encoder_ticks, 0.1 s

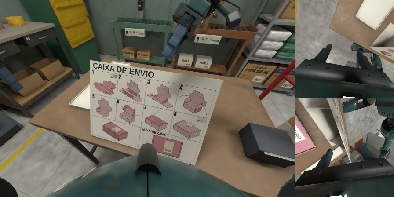R joints 121 34 -103 86 -30 83 -17, 422 -60 308, -31 53 -79, -84 24 49, 80. L joints 126 81 -105 100 -80 109 -160, 380 450 227, 0 0 -100, -1 -100 0, 80. Torso joints 320. Base. Head 0 46. Camera 110 0 450, 70 0 -72, 0 -100 0
3422,2435,875,3022,1711,2997,1855,80,3484,2965,854,3191,1137,3293,231,80,320,0,0,2048,2048,2569

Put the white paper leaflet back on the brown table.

3453,2492,872,3027,1722,3056,1841,80,3485,2964,855,3190,1138,3294,231,80,320,0,0,2048,2048,2569
